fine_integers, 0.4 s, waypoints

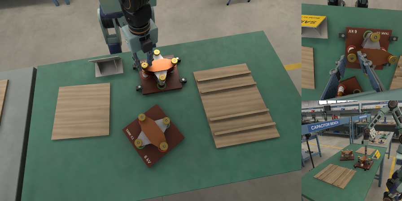R 431 49 114, 0 0 -100, -31 95 0, 37. Base. Camera 766 32 602, -33 3 -94, 17 98 -3
43131,4926,11382,-4993,30977,19,3747,0,0,0

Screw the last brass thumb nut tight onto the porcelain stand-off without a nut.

43072,4953,11333,-5048,30951,21,47,6,17,0
